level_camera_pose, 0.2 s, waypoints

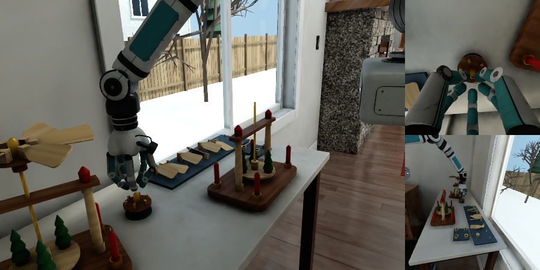R -193 334 653, 0 100 0, -99 0 13, 23, tips 0 -20 145, 18 -6 145, 11 15 145, -11 15 145, -18 -6 145. Base. Camera 423, -2 31 95, 100 5 0
R452583413500600500401500513023t500500500i500500500m500500500r500500500l500500500 B500500500

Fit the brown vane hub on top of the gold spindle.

R452584413500600500401500513029t500497501i504499502m502503502r498503502l497499502
